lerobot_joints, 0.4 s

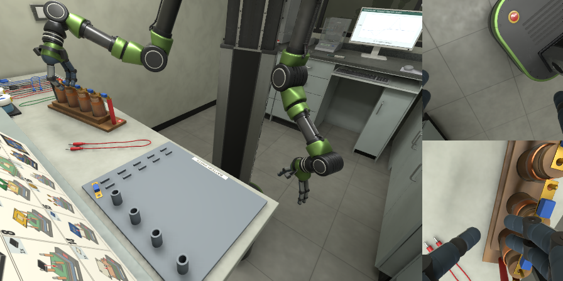R joints 62 14 105 36 -101 121, 353 -605 1020, -4 -1 -100, -99 -16 4, 25, tips 0 -22 145, 12 20 147, -12 20 147. L joints 46 -12 69 -1 -106 0, 167 315 674, -11 -10 -99, -69 -71 15, 126, tips 0 75 145, 12 -74 147, -12 -74 147. Torso joints 733. Base. Camera 915 192 1337, -79 -26 -56, -35 93 6
{"right_j1.pos": 61.9, "right_j2.pos": 13.5, "right_j3.pos": 104.5, "right_j4.pos": 36.2, "right_j5.pos": -101.0, "right_j6.pos": 121.1, "right_grip.pos": 20, "right_thumb_x.pos": 0.0, "right_thumb_y.pos": -21.5, "right_thumb_z.pos": 145.3, "right_index_x.pos": 11.5, "right_index_y.pos": 20.4, "right_index_z.pos": 147.0, "right_middle_x.pos": -11.5, "right_middle_y.pos": 20.4, "right_middle_z.pos": 146.7, "left_j1.pos": 46.2, "left_j2.pos": -11.6, "left_j3.pos": 69.2, "left_j4.pos": -1.0, "left_j5.pos": -106.0, "left_j6.pos": -0.3, "left_grip.pos": 100, "left_thumb_x.pos": 0.0, "left_thumb_y.pos": 75.2, "left_thumb_z.pos": 145.4, "left_index_x.pos": 11.5, "left_index_y.pos": -74.1, "left_index_z.pos": 146.5, "left_middle_x.pos": -11.5, "left_middle_y.pos": -74.1, "left_middle_z.pos": 146.5, "t1.pos": 732.5, "forward.pos": 0.0, "left.pos": 0.0, "turn_left.pos": 0.0}

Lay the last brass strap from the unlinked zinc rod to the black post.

{"right_j1.pos": 47.9, "right_j2.pos": 10.0, "right_j3.pos": 105.9, "right_j4.pos": 38.2, "right_j5.pos": -101.5, "right_j6.pos": 118.0, "right_grip.pos": 20, "right_thumb_x.pos": 0.0, "right_thumb_y.pos": -21.7, "right_thumb_z.pos": 145.2, "right_index_x.pos": 11.5, "right_index_y.pos": 20.2, "right_index_z.pos": 147.0, "right_middle_x.pos": -11.5, "right_middle_y.pos": 20.1, "right_middle_z.pos": 146.7, "left_j1.pos": 46.2, "left_j2.pos": -11.6, "left_j3.pos": 69.1, "left_j4.pos": -1.0, "left_j5.pos": -106.0, "left_j6.pos": -0.4, "left_grip.pos": 100, "left_thumb_x.pos": 0.0, "left_thumb_y.pos": 75.2, "left_thumb_z.pos": 145.4, "left_index_x.pos": 11.5, "left_index_y.pos": -74.1, "left_index_z.pos": 146.5, "left_middle_x.pos": -11.5, "left_middle_y.pos": -74.1, "left_middle_z.pos": 146.5, "t1.pos": 732.5, "forward.pos": 0.0, "left.pos": -0.1, "turn_left.pos": 0.0}
